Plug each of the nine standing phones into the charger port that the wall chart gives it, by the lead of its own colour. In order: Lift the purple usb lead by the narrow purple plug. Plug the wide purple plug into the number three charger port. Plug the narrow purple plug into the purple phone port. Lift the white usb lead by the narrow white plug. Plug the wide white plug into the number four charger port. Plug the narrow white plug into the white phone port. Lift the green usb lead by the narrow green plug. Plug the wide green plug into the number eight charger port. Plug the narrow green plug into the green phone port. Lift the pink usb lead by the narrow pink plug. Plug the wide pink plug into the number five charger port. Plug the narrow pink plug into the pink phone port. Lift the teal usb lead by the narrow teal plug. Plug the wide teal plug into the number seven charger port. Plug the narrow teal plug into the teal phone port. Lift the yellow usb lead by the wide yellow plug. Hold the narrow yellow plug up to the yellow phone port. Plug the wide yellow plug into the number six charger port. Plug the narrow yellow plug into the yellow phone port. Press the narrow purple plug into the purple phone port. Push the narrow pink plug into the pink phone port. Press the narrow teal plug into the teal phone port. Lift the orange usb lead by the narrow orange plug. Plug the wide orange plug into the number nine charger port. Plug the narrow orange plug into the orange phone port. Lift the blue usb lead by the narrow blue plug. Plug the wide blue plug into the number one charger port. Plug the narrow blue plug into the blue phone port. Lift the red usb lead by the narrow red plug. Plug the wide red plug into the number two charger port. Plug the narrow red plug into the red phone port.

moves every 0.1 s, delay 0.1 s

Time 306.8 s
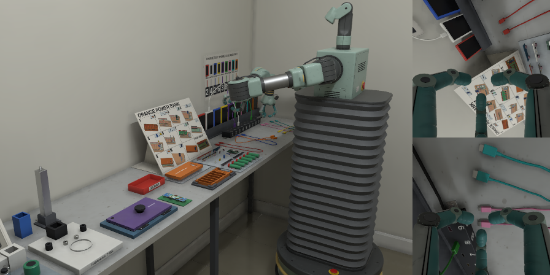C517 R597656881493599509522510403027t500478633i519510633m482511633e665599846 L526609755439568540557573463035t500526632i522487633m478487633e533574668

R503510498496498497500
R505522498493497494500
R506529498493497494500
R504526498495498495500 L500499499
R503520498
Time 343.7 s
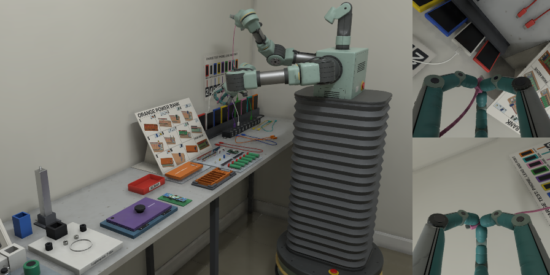C517 R544508815491505599422561490002t500487636i508502633m495504627e592553785 L512605776447573543532565431009t500506631i514493632m486493632e531564681

R523549544488508528500 L481447475488540517500
R522555540487507528500 L485443478491538521500i476511479m524511479
R521561537487506528500 L489438481494535526500
R519565533487505528500 L491435483496532530500
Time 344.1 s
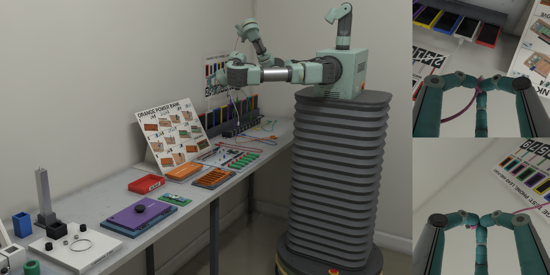C517 R552527829496517598405530490002t500487636i508502633m495504627e594571790 L506586768454567558482558420009t500506631i514493632m486492632e532556664

R517568527487505529500 L493433487497529534500
R514568522487504529500 L496432490497526537500e507483473
R510567513488504530500e521553499 L499433494495521539500e505483482
R507566506489503531500 L504435498494517541500
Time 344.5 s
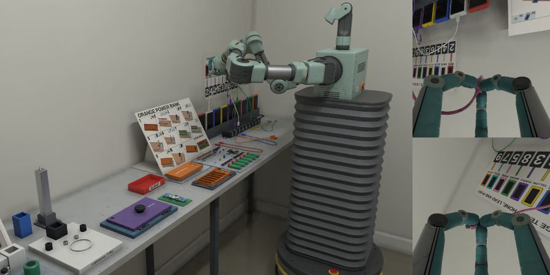C517 R556552837492530595400493493002t500487636i508502633m495504627e600591791 L503563764450548572437537432009t500506631i514493632m486492632e534550654

R506565498488501532500 L510435504493513542500
R505565494487500532500 L516437509493510543500
R505564489485499532500e530549486 L522438514492507543500
R504561486483498531500e533547486 L526440517492504543500
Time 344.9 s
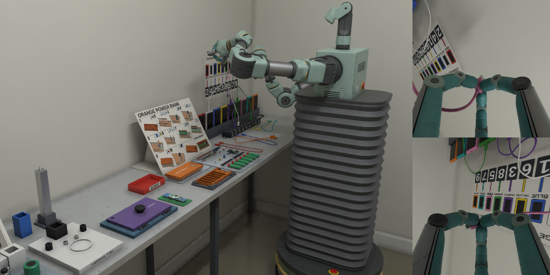C517 R557575836479538590411455498002t500487636i508502633m495503627e610610787 L507540767441526576420493441009t500506631i514493632m486492632e534544655

R504558483481497531500e534543484 L529442520492501543500
R504552482481498529500e533538482 L529448520492499541500
R503535487486499520500e523526487 L522464515495498529500
L512482507497499515500t500487489i475511478
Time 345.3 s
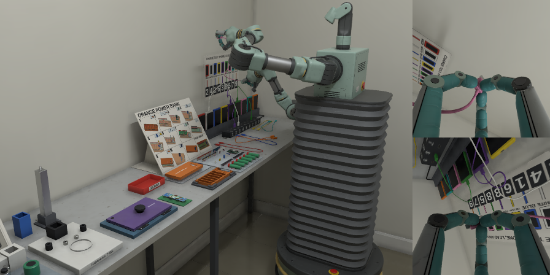C517 R557594830462545581431428509002t500487636i508502633m495503627e621623781 L516521773434503575433452444009t500506631i514493632m486492632e534537664

R501503498
hold
Lm525510478
hold
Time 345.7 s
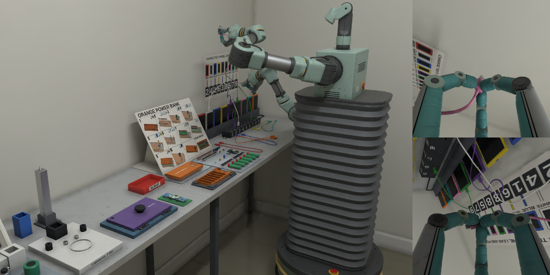C517 R557595829461546580433426510002t500487636i508502633m495503627e622624780 L516520773434501575435448444009t500506631i514493632m486492632e534536665

hold
R502498502 L503499502
R502499503
L502499501
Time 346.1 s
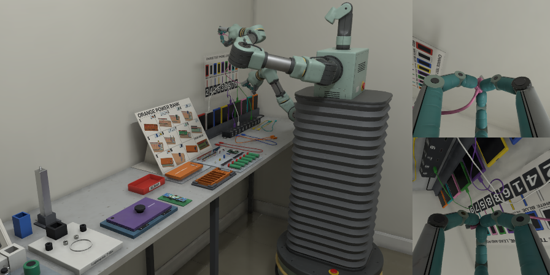C517 R557595829461546580433426510002t500487636i508502633m495503627e622624780 L517520774434501575435449444009t500506631i514493632m486492632e534537665

hold
R502499500500500501500
hold
hold
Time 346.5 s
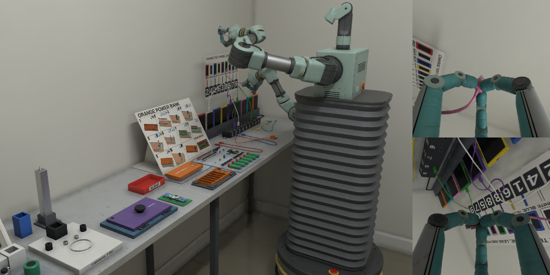C517 R557595830461546580433426510002t500487636i508502633m495503627e622624780 L517521774434501575435449444009t500506631i514493632m486492632e534537665

R501498500e501498509 Lt500488490i475510477
Re502497521
Re503494532
Re504493536
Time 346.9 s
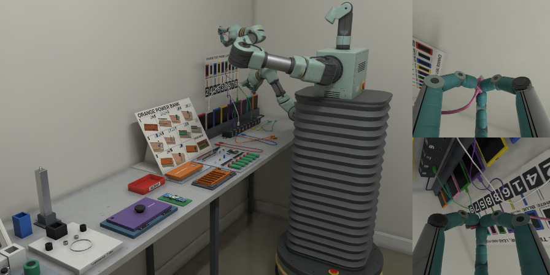C517 R557595829461546580434426510002t500487636i508502633m495503627e623624786 L517520773434501575435449444009t500506631i514493632m486492632e533537665

Re503491536
Re503490534
Re503489533
Re502488530
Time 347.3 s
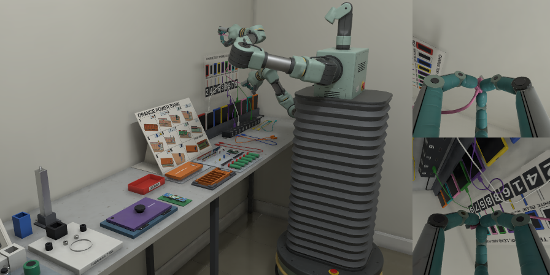C517 R557595829461545580434426510002t500487636i508502633m495503627e624621798 L517521774434501575435449444009t500506631i514493632m486492632e533537665

hold
R502499501
hold
hold
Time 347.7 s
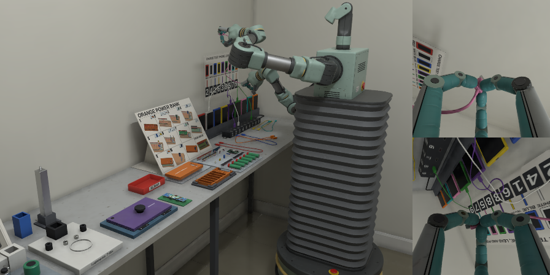C517 R557595830461546580434426510002t500487636i508502633m495503627e624619802 L517520774434501575435449444009t500506631i514493632m486492632e534537665

hold
R501513492493500510500 L513485509496497514500t500489491i474510476m526510477
R501528483485499520500e522517503 L524472518491494528500
R499537474480499528500e531523503 L534463527487491538500
R498537469479499530500e534523502 L538463530485487539500
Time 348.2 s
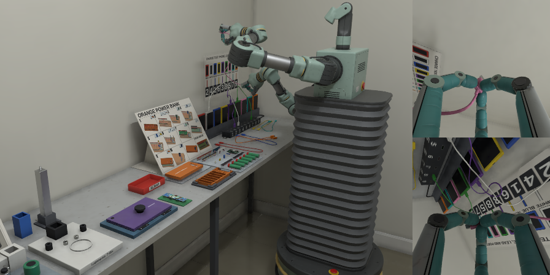C517 R556601826454548575445419517002t500487636i508502633m495503627e631624802 L521515777432492573449434445009t500506631i514493632m486492632e534532674

R495534463479499531500e532521499 L540465532484484538500
R493532458479498531500e531520498 L540468533483481537500
R491528454478498530500e529518496 L541472535483479535500
R490525453479497529500e526516495 L542476535483477532500
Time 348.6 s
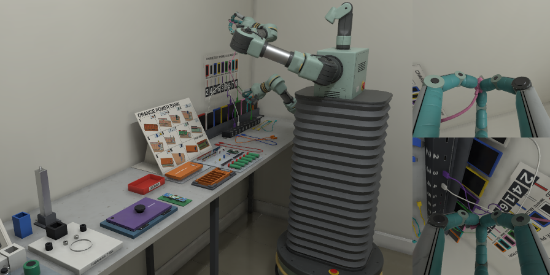C517 R554613813436544563477411539002t500487636i508502633m495503627e642632800 L534503788427472562496410456009t500506631i514493632m486492632e540520696

R491518459482497525500 L538481531485479526500
R493513467486497519500t500515488i485494489 L531487524488483520500
R496506480492498511500t500508492i492498493m502499500 L519492514493490512500
R498502489496498505500t500497495i505505498m491505504
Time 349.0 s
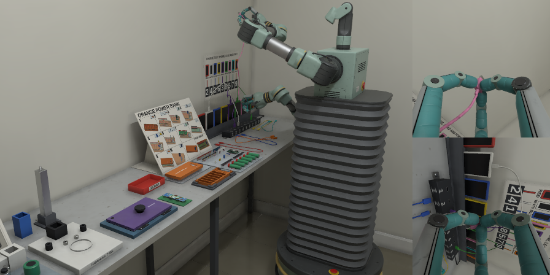C517 R550620799423536552500418557002t500487636i508502633m495503627e647635797 L546497798424459550533409475009t500506631i514493632m486492632e549515714

Rt500488497i514510500m484509506
R500499499t500486498i515511501m482510507 L500499498
Rt500489499m485508505 Lt500489492m526510476
Rt500496499m494503501
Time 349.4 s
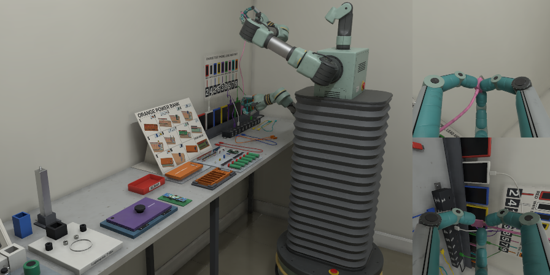C517 R549620797421535551502419558030t500476633i519511632m480512632e648636798 L547496799424458549536409477009t500506631i514493632m486492632e550515714

Ri502501500
Rm501499500
hold
hold
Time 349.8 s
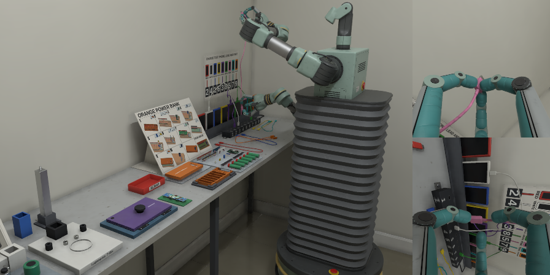C517 R549620798421535551502419558037t500474632i523513633m477513633e648636798 L547496799424458549535409477009t500506631i514493632m486492632e550515714

hold
hold
Lt500490493i473510475m527510476
R500499498 L500499498
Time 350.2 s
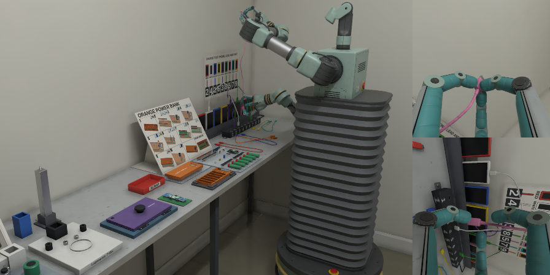C517 R549620798421535551502419558036t500474632i523513633m477513633e648636798 L547496799424458549535409477009t500506631i514493632m486492632e550515714

L499499497
hold
hold
hold
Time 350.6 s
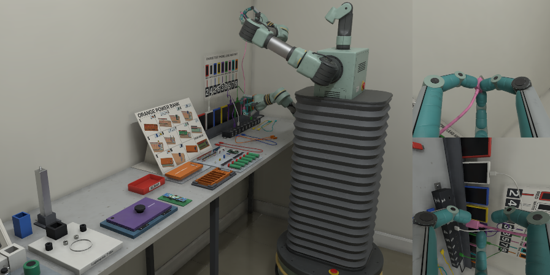C517 R549620797421535551502419558036t500474632i523513633m478513633e648636798 L546496798424458549535409477009t500506632i514493632m486492632e549515714

hold
hold
hold
hold
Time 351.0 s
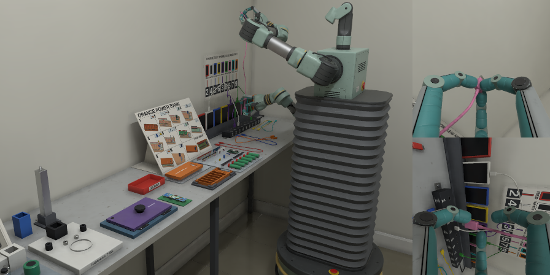C517 R549620797421535551502419558036t500474632i523513633m478513633e648636797 L546496798424458549535409477009t500506632i514493632m486492632e549515714

hold
hold
Re495492513
R500498499e490483528
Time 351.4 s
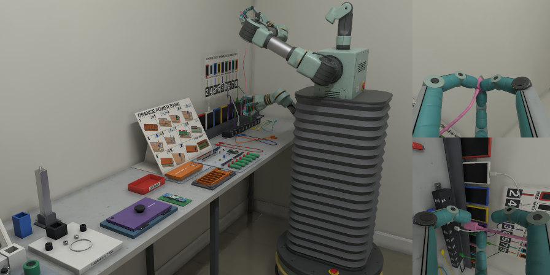C517 R549620797421535551502419558036t500474632i523513633m478513633e648635798 L546496798424458549535409477009t500506632i514493632m486492632e549515714

Re485475539
Re483470541
Re482467540
R501499500e481465537
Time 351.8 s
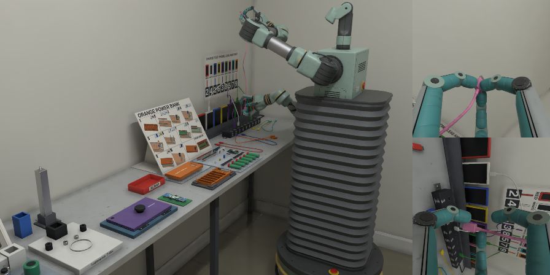C517 R549620797421534551502419558036t500474632i523513633m477513633e642626812 L546496798424458550535409477009t500506632i514493632m486492632e549515714

Re480463534
Re479461530 Lt500491494i473509475m527509476
Re479459527
Re480461522
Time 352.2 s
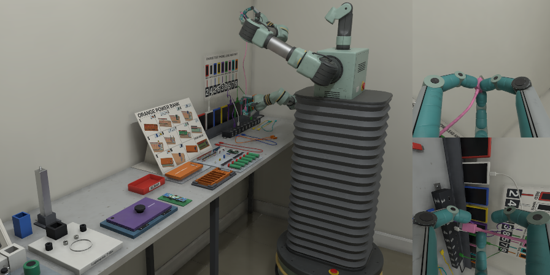C517 R549620797421534551502419558036t500474632i523513633m478513633e636613823 L546496798424458549535409477009t500506632i514492632m486492632e549515714

R501499500
hold
Re497495502
hold
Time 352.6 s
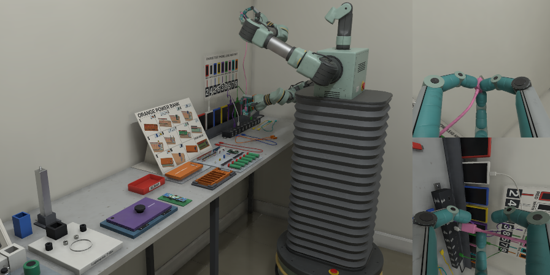C517 R549620797421535551502419558036t500474632i523513633m478513633e633607826 L546496798424458549535409477009t500506632i514492632m486492632e549515714

R501498499
hold
hold
hold
hold
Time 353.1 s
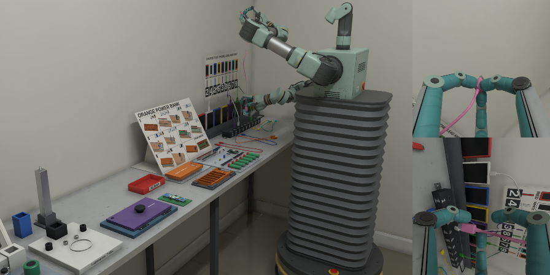C517 R549620797421535551502419558036t500474632i523513633m478513633e633607826 L546496798424458549535409477009t500506632i514492632m486492632e549515714

hold
Re495491503
Re492484505
R502498499e490481506
R506498496
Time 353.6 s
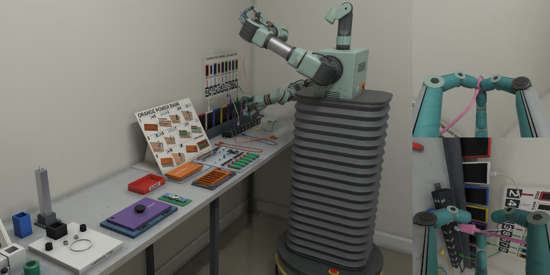C517 R549620797421535551502419558036t500474632i523513633m478513633e631603827 L546496798424458549535409477009t500506632i514492632m486492632e549515714

R512497492500500499500
R519493487502499496500e507518491 Lt500492495
R524487484504497490500
R523482485506493482500
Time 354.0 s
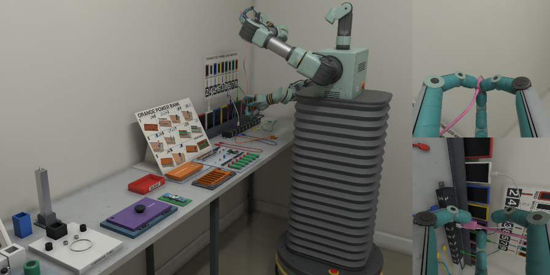C517 R554619794422538550497418557036t500474632i523513633m478513633e632607825 L546496798424458549535409477009t500506632i514492632m486492632e549515714

R519479488508490475500
R512481492508489476500e490503487
R507486494506491480500e490502488 L501499499m528508475
R505488496504493484500
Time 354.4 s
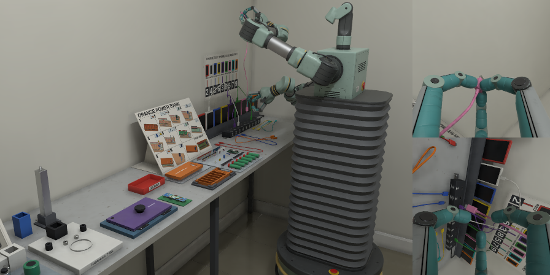C517 R560613790429554545468418548036t500474632i523513633m478513633e630610820 L546496798424458549535409477009t500506632i514492632m486492632e549515714

R503489495504493486500e485484501
R504489496504492486500e478452522 Lt500493495m527508476
R505488497504492486500e476432533 Li473508475
R506490499503493486500e482440526
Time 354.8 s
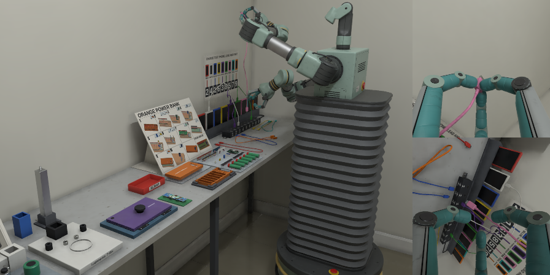C517 R560610789435564541450423540036t500474632i523513633m478513633e624598824 L546496798424458549535409477009t500506632i514492632m486492632e549515714

R505493499 Lm528508475
Li473509475
hold
R502498498 Lm527508476
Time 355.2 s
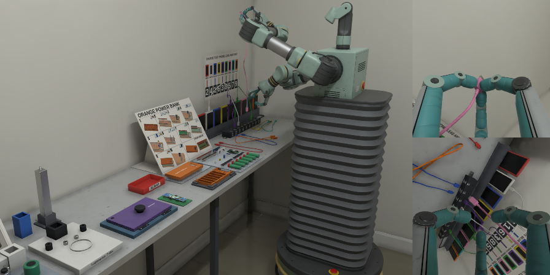C517 R561609789439568540443427537036t500474632i523513633m478513633e621589828 L546496798424458549535409477009t500506632i514492632m486492632e549515714

Li473508475
Lm528508475
Lt500493496
L501498499500495500500
L502498500500483499500m527508476
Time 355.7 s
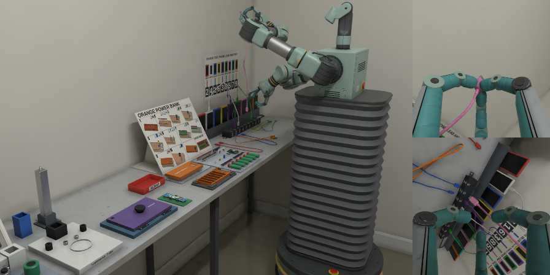C517 R561609789439568540443427537036t500474632i523513633m478513633e621589828 L546496798424458548536409477009t500506632i514492632m486492632e549515714

L503499502500471499500
R502498499 L504499504500464500500e521554567
L504500504500467501500e523560562
L502501502500478501500
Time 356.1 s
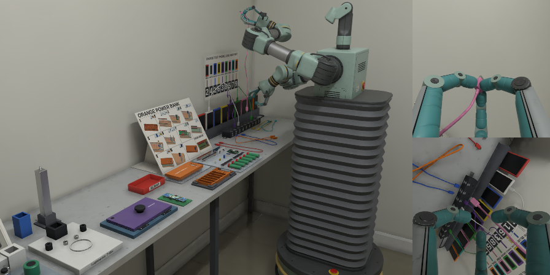C517 R562609789439568540443427538036t500474632i523513633m478513633e621589828 L546496799411458518541409491009t500506632i514492632m486492632e556530734

hold
Lm528508475
L501498495t500494496
hold
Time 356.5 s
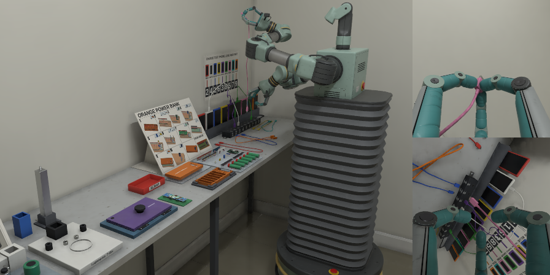C517 R562609789439568540443427537036t500474632i523513633m478513633e621589828 L546496798410458510542409495009t500506632i514492632m486492632e558536739

Lm527507476
hold
Lm528508475
hold
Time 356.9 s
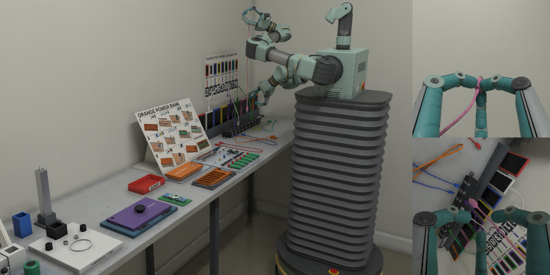C517 R562609789439568540443427538036t500474632i523513633m478513633e621589828 L546496799410457510542410495009t500506632i514492632m486492632e558536739

hold
Lm528507476
hold
hold
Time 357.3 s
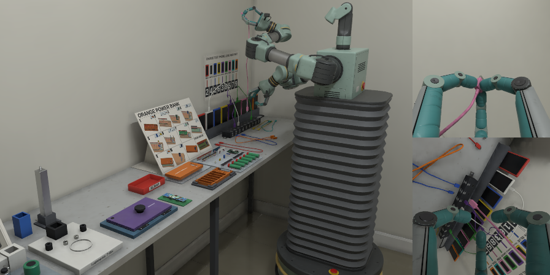C517 R562609789439568540443427538036t500474632i523513633m478513633e621589828 L546496799410457510542410495009t500506632i514492632m486492632e558536739

Lm528508475
hold
hold
Lm528507476
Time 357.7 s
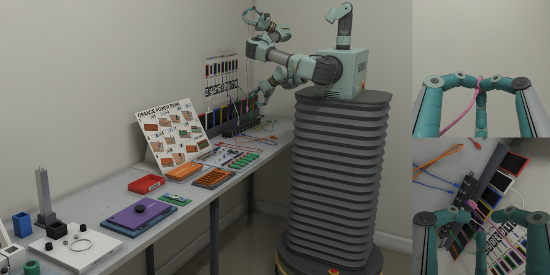C517 R562609789439568540443427538036t500474632i523513633m478513633e621589828 L546496799410457510542410495009t500506632i514492632m486492632e558536739

Li472508475
hold
Lm528507475
R501499499 Li473507475
R501507503499498498500e511517501
R502519508498495496500e521525504 Lm528507476
